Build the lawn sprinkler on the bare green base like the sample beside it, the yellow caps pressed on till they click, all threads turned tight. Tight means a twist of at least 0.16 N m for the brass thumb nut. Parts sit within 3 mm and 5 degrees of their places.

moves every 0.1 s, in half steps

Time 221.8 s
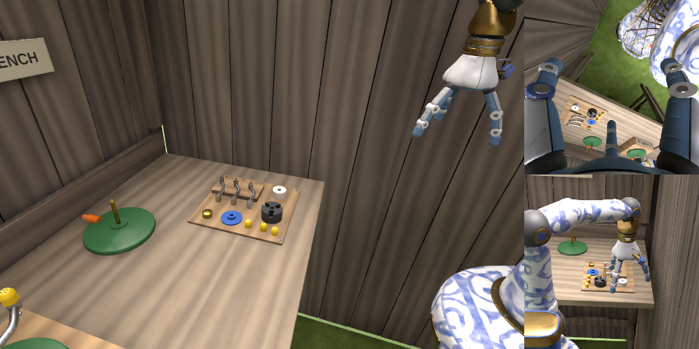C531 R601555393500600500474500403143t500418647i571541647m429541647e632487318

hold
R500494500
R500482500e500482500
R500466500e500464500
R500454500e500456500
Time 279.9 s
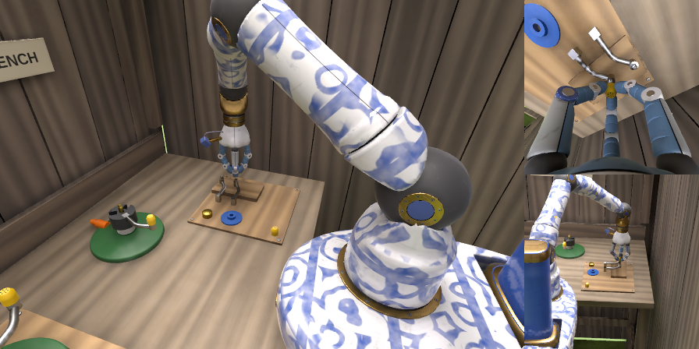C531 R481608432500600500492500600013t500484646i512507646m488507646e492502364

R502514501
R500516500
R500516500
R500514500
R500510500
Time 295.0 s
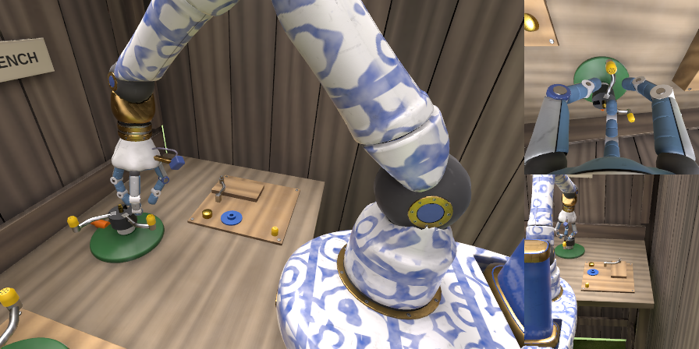C531 R438593372490599491428486432036t500474646i522513647m477513647e501485342

R604518515503508493500
R604518515503508493500
R604518515505506494500
R604518515505506494500e535478495
R604518515503506493500e531480497
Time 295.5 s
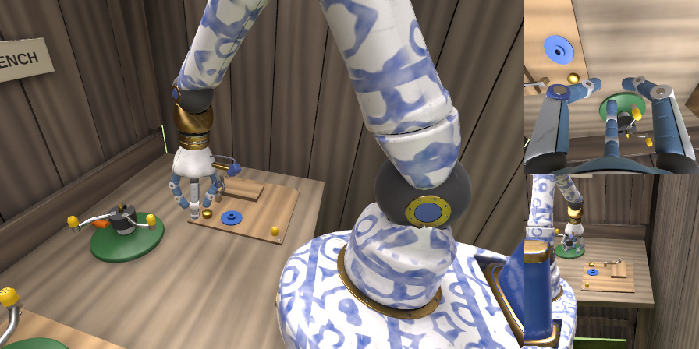C531 R466598376494600495423492437036t500474646i522513647m477513647e512477342

R604518515503506493500e533484501
R606518516503508493500e533486504
R605518513505508494500e532488505
R602518513505506494500e529488508
R597522514504504495500e523494513
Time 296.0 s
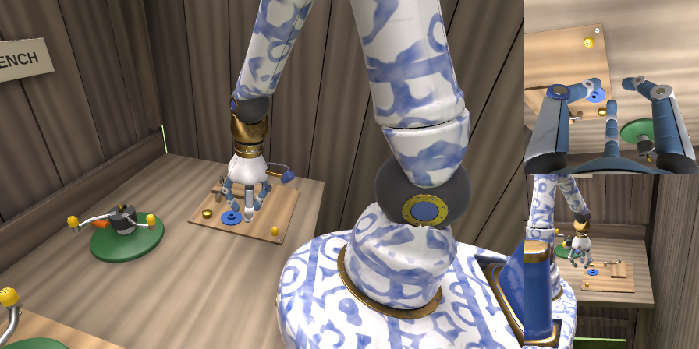C531 R492603380498600499419498442036t500474646i522513647m477513647e522473344

R587524513
R562526509500502497500
R535524505
R514516501
hold
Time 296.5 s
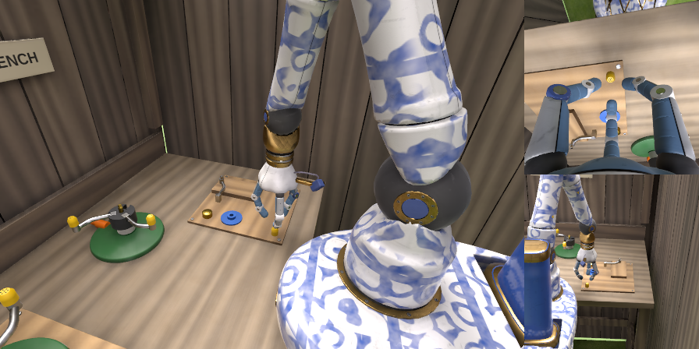C531 R509609382500600500418500443036t500474646i522513647m477513647e524474349

R500502500
hold
hold
hold
R502514501t500502500i498499500m502498500
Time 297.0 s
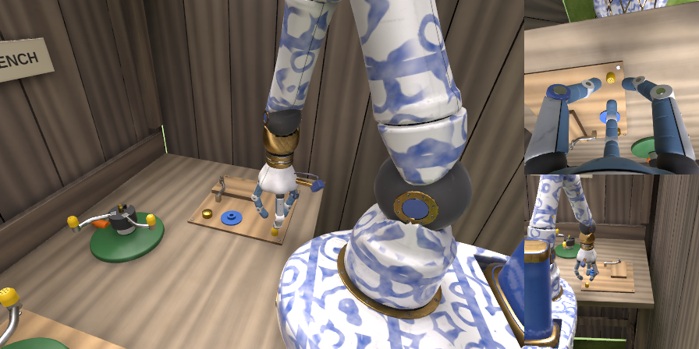C531 R509610382500600500418500443036t500474646i522513647m477513647e523474349

R502530501t500504500i496498500m504497500
R500540503502500501500t500504500m504497500
R502540501t500504500i496497500m505498500
R501532498t500504500i496497500m505498500
R500522500t500504500i496497500m505498500
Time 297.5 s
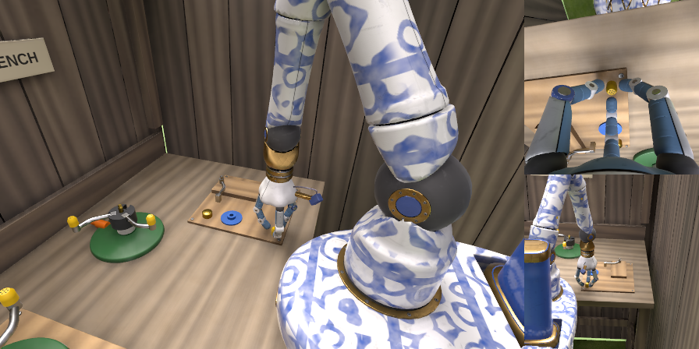C531 R510619383500600500418500443025t500480646i518510647m483510647e519479358

R500512500t500504500i496498500m505497500
Rt500504500i495498500m505497500
Rt500504500i495498500m505497500
Ri498499500m501499500
Rt500503498i496497497m505497497
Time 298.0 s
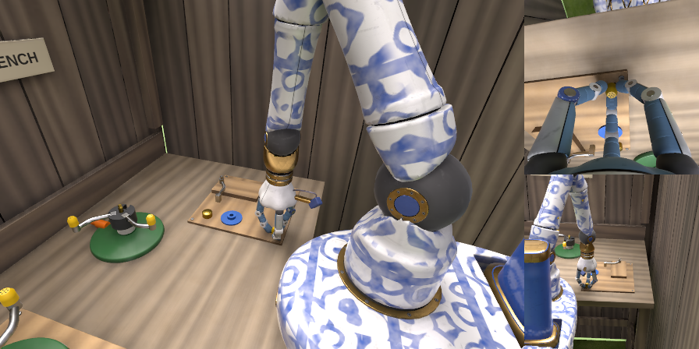C531 R510621382500600501418500443016t500484647i514508648m487508648e518480360

Rt500506497i492495495m509495495
R499498502t500508496i489493493m512493493
R496486505i489494494
R492476514m510494494
R478470531500502500500
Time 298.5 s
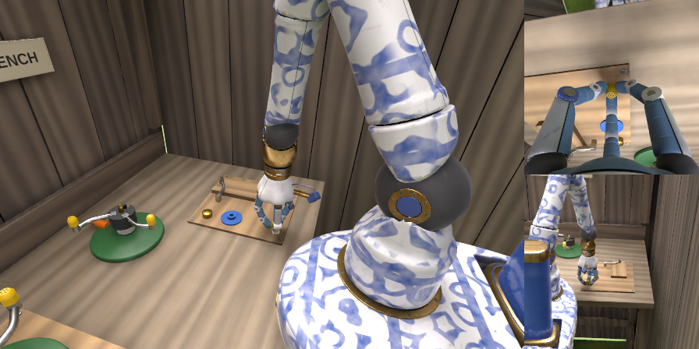C531 R508617385500600500418500443013t500484646i513507646m489507646e519479358

R463470550498504499500
R450474568498506499500
R443478577501508498500
R440480580501508498500
R440480580500508500500e462530518
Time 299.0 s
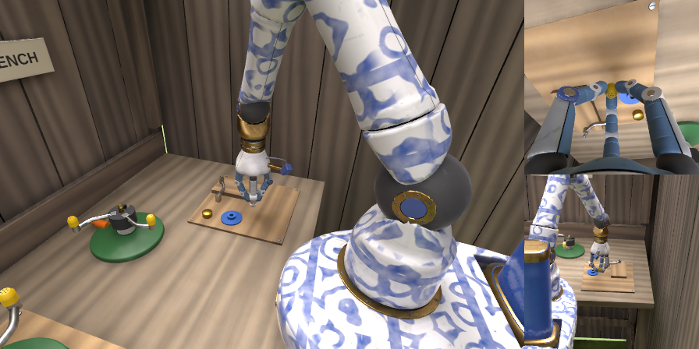C531 R494610404501600500414501449013t500484646i513507646m489506646e512482358

R441482583502510501500
R440482580502510501500
R440482580502508501500
R440482580502508501500
R444486576502508501500
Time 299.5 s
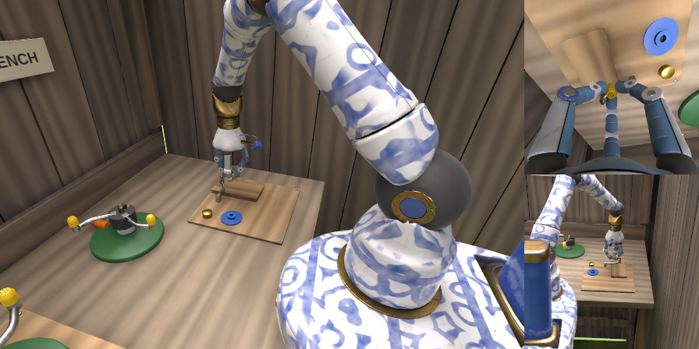C531 R477606426501600500410501456013t500484646i513507646m489506646e503493366

R450490568502506501500
R464498551
R476506532
R489506514
R497502503
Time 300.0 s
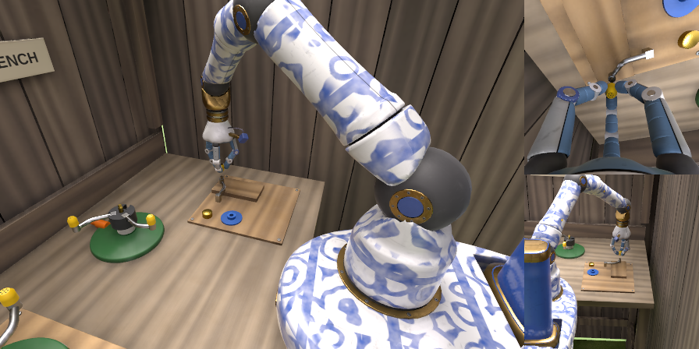C531 R470606436501600500409501458013t500484646i513507646m489506646e499502372

R500500500
hold
hold
R498508499504500498500
R497516497508500493500
R497518497508500493500
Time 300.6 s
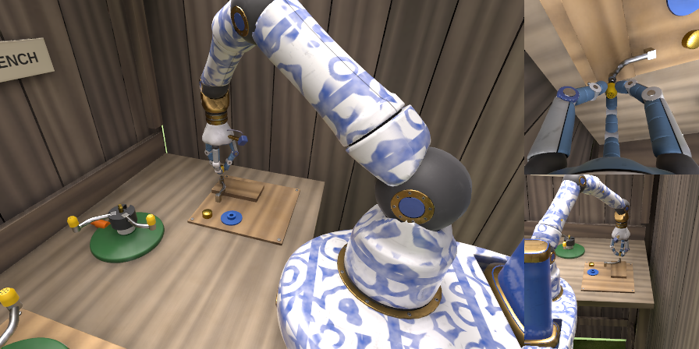C531 R469608436502600503409503458013t500484646i513507646m489506646e497502371

R498518499507500495500
R500518500
R500516500501500498500
R500512500t500509496i490495495m509494495
R500510500
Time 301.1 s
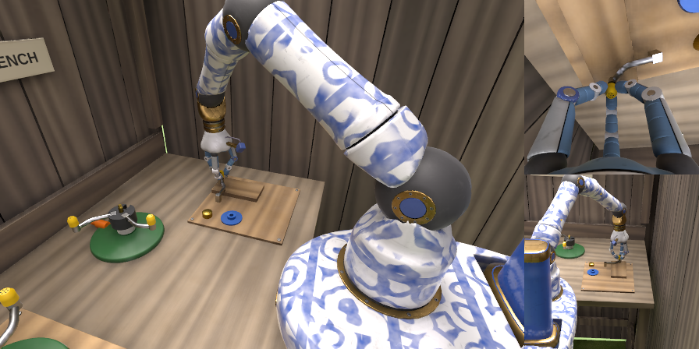C531 R469612435505600506410507458013t500485646i513507646m489506646e495504371

hold
hold
hold
R500500500t500506497i493496497m507496496
R500502500t500502499i498499499m502498499
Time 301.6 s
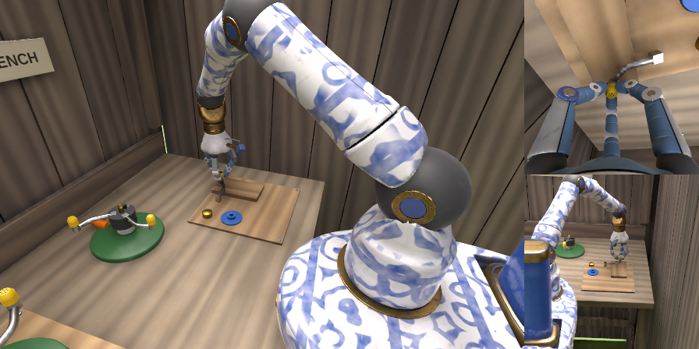C531 R469613435505600506410507458013t500485646i513507646m488507646e495505371

Rt500499500i501500500m499500500
Rt500499500i501501500m499501500
R500494500t500498500i501501500m499501500
R500488500t500498500i502501500m498501500
R503478500499500502500
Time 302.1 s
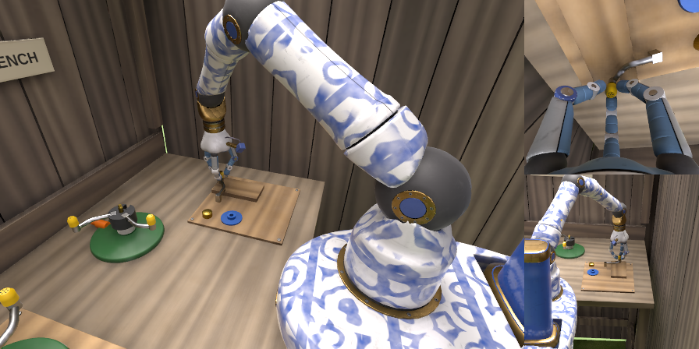C531 R469612435505600506410507458019t500481646i515509646m486508647e495504371

R504474501495500503500m497501500e508488499
R504476501492500507500m497502500
R503482500492500507500i501501500
R503490500495500503500m499501500
R500496500
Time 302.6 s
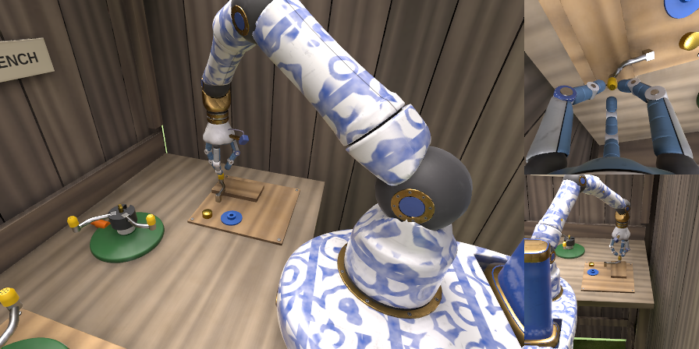C531 R470607435501600501409501458023t500481646i517509646m483510647e498502372

R500498500499500502500
hold
R502500501
hold
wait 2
Rt500505500i496498500m505497500
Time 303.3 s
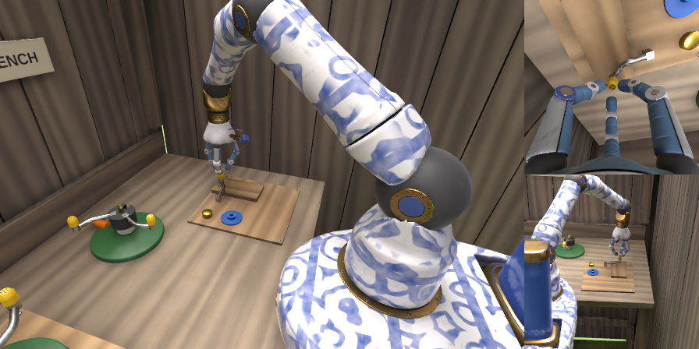C531 R470607435500600500409500458023t500481646i517510646m483510647e499502372

R497502500
Rt500505500i496498500
R498502499t500505500i496497500m505497500
R500502500t500505500i496497500m505497500
R500504500t500505500i496497500m505497500
